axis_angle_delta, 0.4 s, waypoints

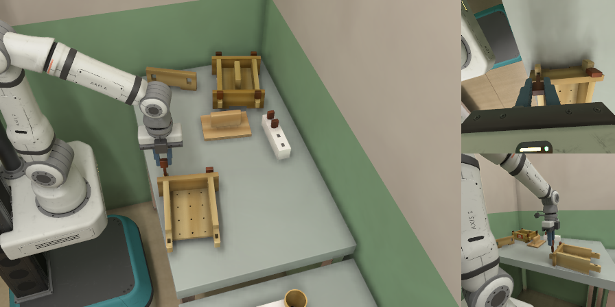R 363 -121 123, 0 -3 -100, 98 -20 0, 20. Base. Camera 250 -961 1152, 22 60 -77, 95 -31 3

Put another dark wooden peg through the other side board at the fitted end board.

position: 0.0 -0.1 -2.4; rotation: 1.00 0.02 0.01 1.3; gripper: 0.0
base: 0.0 0.0 0.0
